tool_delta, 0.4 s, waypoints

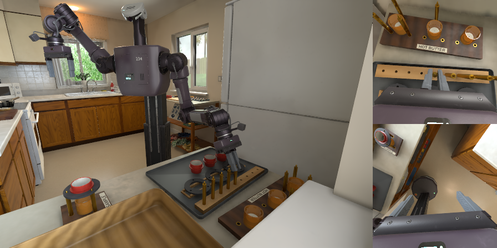R -578 -8 876, 0 100 0, -96 0 27, 110. L 194 356 652, 30 88 -36, -77 0 -64, 12. Base. Camera 452, 0 26 97, 100 1 0

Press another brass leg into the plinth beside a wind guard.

L503500496500500500488 B500500500
